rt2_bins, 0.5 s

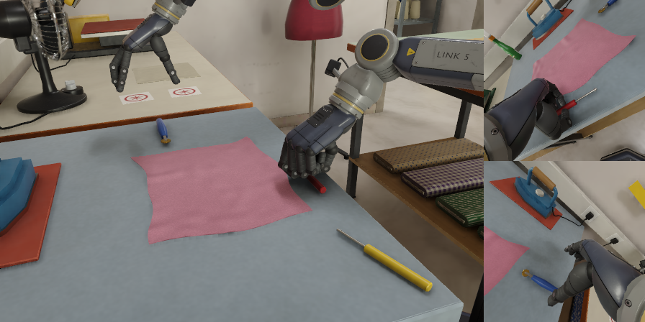R 637 -393 126, 0 0 -100, 100 3 0, 96, tips 15 -12 123, 21 106 124, 4 106 125, -13 107 122, -28 104 102. L 403 -97 -2, 0 0 -100, -100 0 0, 0, tips 18 -35 106, 19 -56 107, 6 -43 72, -10 -40 63, -21 -39 57. Camera 675 456 346, -24 -86 -45, -96 29 -4

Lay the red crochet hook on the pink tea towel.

0 128 128 128 128 128 128 0 128 128 128 128 128 128 128 128 128 128 128 128 128 128 128 128 128 153 128 128 128 255 128 127 127 129 129 128 128 128 125 128 128 126 128 127 126
